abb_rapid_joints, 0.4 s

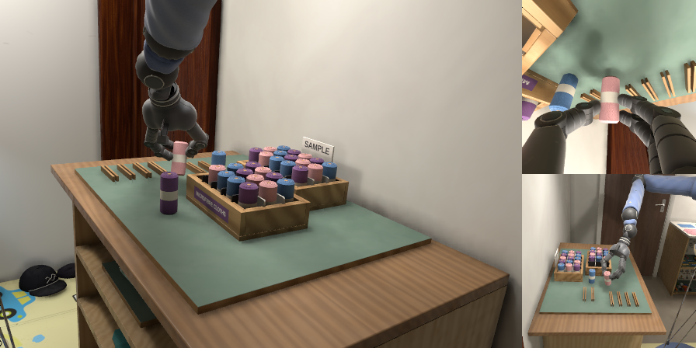R joints 89 36 -115 128 -25 -25 4, 592 91 94, 24 64 -73, -93 36 1, 26, tips 0 -24 177, 15 23 178, -15 26 178. Torso joints 717. Base. Camera 479 -918 339, 29 92 -28, 96 -28 8
MoveAbsJ [89.3,36.1,-115.3,128.3,-24.9,-25.4,3.9], vmax, fine, tool0;
g_MoveTo 25.9;
Set_thumb [0.0,-24.1,176.5];
Set_index [15.2,23.1,178.0];
Set_middle [-15.2,25.7,178.1];
Set_torso [717.3];
Set_base [0.0,0.0,0.0];

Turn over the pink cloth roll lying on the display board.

MoveAbsJ [77.6,43.1,-114.4,130.5,-2.6,-32.2,-14.5], vmax, fine, tool0;
g_MoveTo 11.0;
Set_thumb [0.0,-10.8,172.2];
Set_index [15.2,13.2,175.1];
Set_middle [-15.2,13.8,174.9];
